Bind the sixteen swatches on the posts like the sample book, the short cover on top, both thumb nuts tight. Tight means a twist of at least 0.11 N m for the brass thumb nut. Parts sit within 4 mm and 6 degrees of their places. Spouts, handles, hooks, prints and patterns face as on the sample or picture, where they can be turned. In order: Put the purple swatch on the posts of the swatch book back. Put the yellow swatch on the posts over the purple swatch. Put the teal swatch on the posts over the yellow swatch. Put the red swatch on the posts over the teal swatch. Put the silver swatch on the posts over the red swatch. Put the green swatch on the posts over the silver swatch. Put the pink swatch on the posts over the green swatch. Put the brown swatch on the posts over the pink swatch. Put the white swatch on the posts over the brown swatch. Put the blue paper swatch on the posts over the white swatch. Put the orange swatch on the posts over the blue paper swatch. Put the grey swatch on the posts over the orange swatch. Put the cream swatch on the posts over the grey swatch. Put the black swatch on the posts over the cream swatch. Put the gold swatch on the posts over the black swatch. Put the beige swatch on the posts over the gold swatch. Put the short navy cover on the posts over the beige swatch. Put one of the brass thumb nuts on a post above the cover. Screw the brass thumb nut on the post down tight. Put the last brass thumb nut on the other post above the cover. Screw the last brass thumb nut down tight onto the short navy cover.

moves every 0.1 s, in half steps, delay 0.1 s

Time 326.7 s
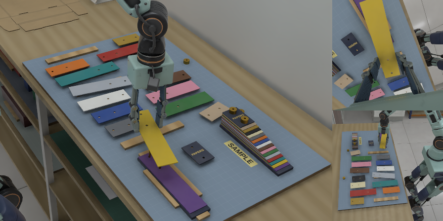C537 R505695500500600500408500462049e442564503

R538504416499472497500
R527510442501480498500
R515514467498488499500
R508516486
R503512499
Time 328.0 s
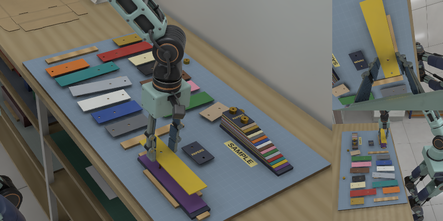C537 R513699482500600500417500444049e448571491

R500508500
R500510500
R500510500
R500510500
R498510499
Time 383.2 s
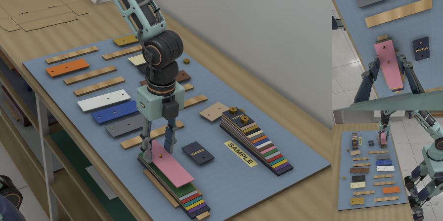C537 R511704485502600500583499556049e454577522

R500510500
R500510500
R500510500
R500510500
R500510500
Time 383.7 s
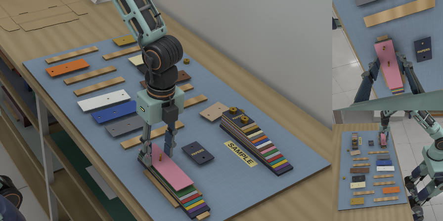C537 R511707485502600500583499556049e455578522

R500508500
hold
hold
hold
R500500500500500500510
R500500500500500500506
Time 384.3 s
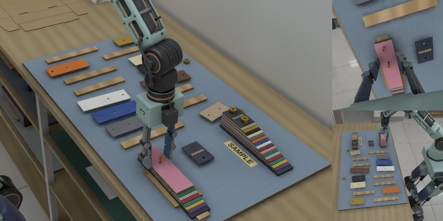C537 R511708485502600500583499556049e456579521

hold
hold
R500496500
R500488500
R501474503
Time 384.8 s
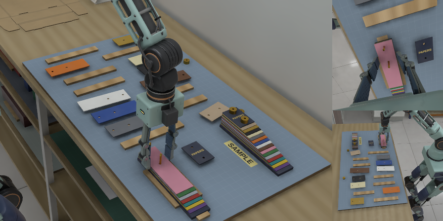C537 R511708485502600500583499556055e456579521

R502454505500498500500
R503448520500490500500
R504458543500480500500
R507474572499470502500
R510490596499460502500e484496542
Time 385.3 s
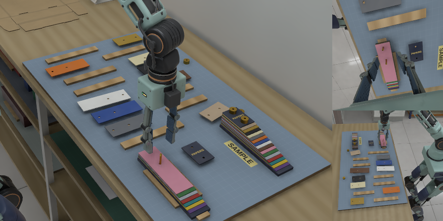C537 R511697490502600500578498562055e450573524

R513500611500454500500e487502545
R513502619500450500500
R513500619500450500500
R514500621502450501500
R513502619502450501500
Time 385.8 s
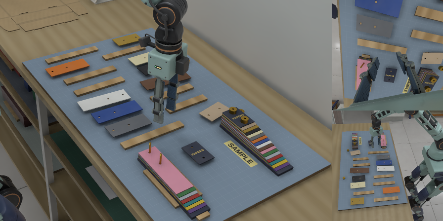C537 R515696520501600500545499589055e446573535

R513502619500450500500
R513500620500450500500
R513500620500450500500
R514504617500450500500
R514510617502450501500
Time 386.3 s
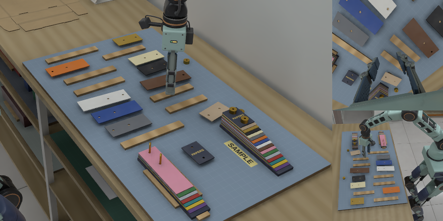C537 R519696554500600500498500600055e446578546

R514520614503452499500
R511528606503456499500
R509530584501464498500
R507530558501476498500
R504522534502486501500
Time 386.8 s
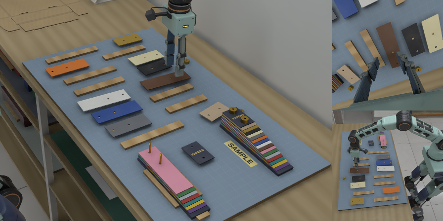C537 R522702583500600500456500590055e450591555

R502512513502494501500
R502504501
R500502500501500498500
R500500500
hold
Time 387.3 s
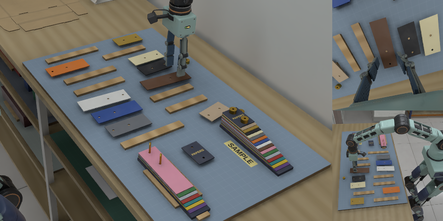C537 R523705587500600501450499587055e451595556

hold
R500502500
R500508500
R500516500
R500524500
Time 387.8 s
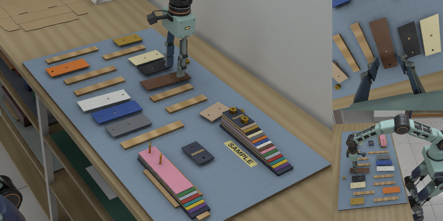C537 R523706587500600501450499587055e451595557

R500528500
R500526500
R500518500
R502510501
hold
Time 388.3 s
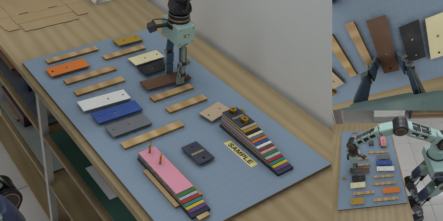C537 R523712587500600501450499587055e453599557

R500500500
R500500500500500500491
hold
R500500500
hold
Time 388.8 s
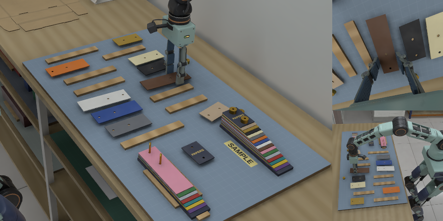C537 R523713587500600501450499587049e453599557

hold
R500500500500500500496
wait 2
R500492500
R500480500
R498454495500498500500
R498434487500494500500e482460491
R494434460500482500500e482448479
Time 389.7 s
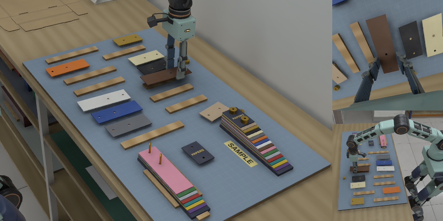C537 R523705587501600501449499586049e452596556

R493446433499468502500
R491466402499456502500
R487486384499448502500
R485498376499444502500
R485500372499440502500
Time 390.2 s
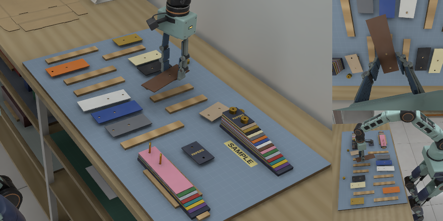C537 R520695563501600501421500561049e448580544

R483500371500440500500
R484500373500440500500
R484500373499440502500
R486500374499440502500
R486498374500440500500
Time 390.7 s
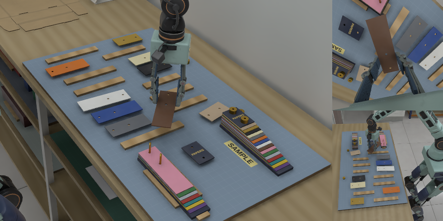C537 R516696528500600501400500508049e448570522

R484500373500440500500
R487500377500442500500
R486502383497446501500
R487504402497454501500
R490508429500466500500
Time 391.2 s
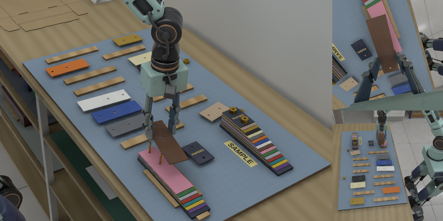C537 R511696494500600501410500456049e446567501

R497514460500480500500
R499516481498492499500
R500512496
R500508500
R500504500500500500500
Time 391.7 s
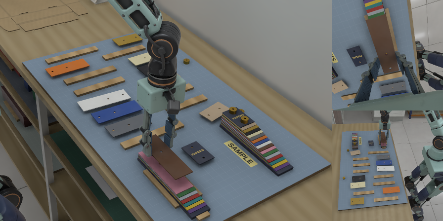C537 R511699486501600500417501444049e447569494

hold
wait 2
R499502502
R499506502
R500510500
R501510498
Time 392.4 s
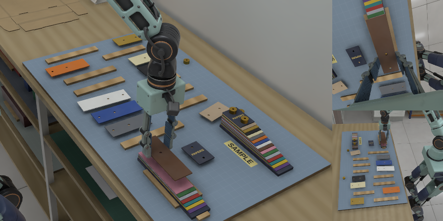C537 R510700486501600500417501444049e447569494

R500510500e506506506
R500510500e506504506
R500510500e506504501
R500508500e504504500
R500508500
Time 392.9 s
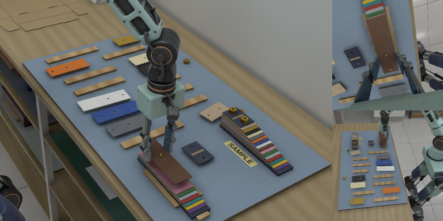C537 R511703486501600500417501444049e449571494

R499508502
R500510500
R500510500
R500510500
R500510500
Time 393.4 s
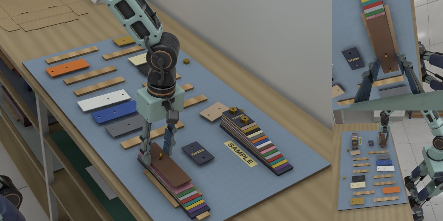C537 R511705486501600500417501444049e450572494

R500510500
R500506500
R500502500
hold
hold
R500500500500498500510
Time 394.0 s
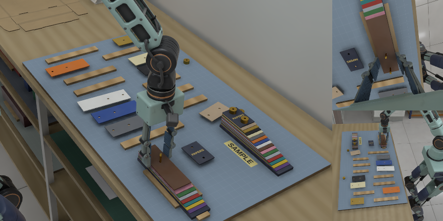C537 R511707486501600500417501444049e451573494

R500500500500498500506
hold
hold
R500494500
R500486500
